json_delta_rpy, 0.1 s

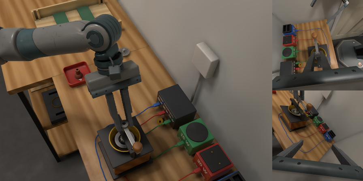R 579 -232 164, 71 31 -63, 65 -64 42, 128. L 613 24 197, 3 -43 -90, -100 -6 0, 23. Camera 503 -313 831, 23 55 -80, 93 -36 2

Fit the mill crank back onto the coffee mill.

{"right": {"position": {"x": 0.1, "y": 0.1, "z": 0.0}}, "left": {"position": {"x": -0.4, "y": 0.3, "z": -4.6}, "grip": 0.00}}
